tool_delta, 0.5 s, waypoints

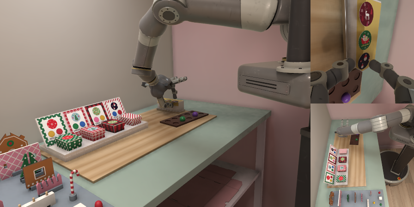R 71 288 1236, 48 67 56, 44 -74 51, 26, tips 0 -26 176, 30 123 159, 0 23 178, -30 125 157. Base. Camera 371, -1 24 97, 100 5 0

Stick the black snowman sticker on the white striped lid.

R500500501500500500491t500505500i500503498m500495500r500500500
